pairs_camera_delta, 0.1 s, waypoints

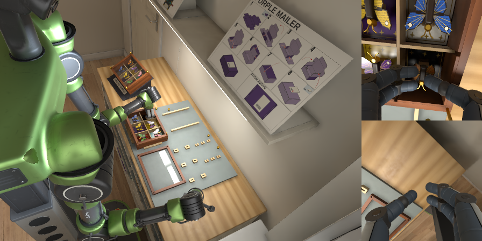R 40 385 1029, -11 65 75, -33 69 -64, 14, tips 0 -16 146, 12 15 147, -12 15 147. L -204 -32 1513, -10 69 72, -43 -68 59, 8, tips 0 12 128, 12 -13 131, -12 -13 131. Base. Camera 1982, 11 -65 -75

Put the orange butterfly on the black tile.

R: position x=+0 y=+0 z=-1 rotation rx=-0.1 ry=+0.1 rz=-0.2 grip=-1 thumb thumb_x=+0 thumb_y=+0 thumb_z=+0 index index_x=+0 index_y=+0 index_z=+0 middle middle_x=+0 middle_y=-1 middle_z=+0 | L: position x=+0 y=+0 z=+1 rotation rx=-0.1 ry=+0.4 rz=+0.1 grip=+1 thumb thumb_x=+0 thumb_y=+2 thumb_z=+1 index index_x=+0 index_y=+0 index_z=+0 middle middle_x=+0 middle_y=+1 middle_z=+0 | base forward=+0 left=+0 turn_left=+0.0
